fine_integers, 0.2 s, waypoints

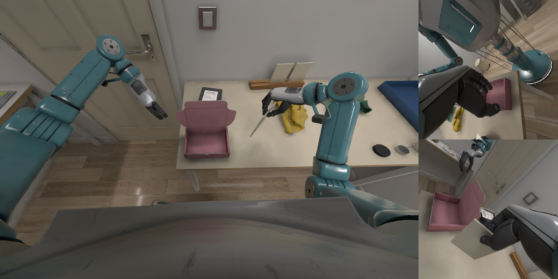R 453 -237 221, 8 17 -98, 68 72 18, 0, tips 15 38 124, 20 52 125, 4 53 125. L 485 180 209, 14 -19 -97, 79 61 0, 38, tips 15 -20 124, 21 -73 125, 4 -74 125. Base. Camera 110 -3 626, 50 -2 -86, -4 -100 0
45338,-23727,22061,11419,28970,2905,0,1521,3799,12364,2037,5166,12538,419,5267,12460,48495,17993,20909,12923,26213,-1620,3779,1487,-2039,12426,2107,-7283,12506,425,-7353,12488,0,0,0

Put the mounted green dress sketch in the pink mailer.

43730,-18922,21789,8684,29834,4123,0,1844,6136,11340,1921,3441,11744,467,4506,12074,48967,17274,20909,12915,26211,-1607,3774,1478,-2044,12436,2103,-7357,12476,424,-7359,12484,7,-21,1
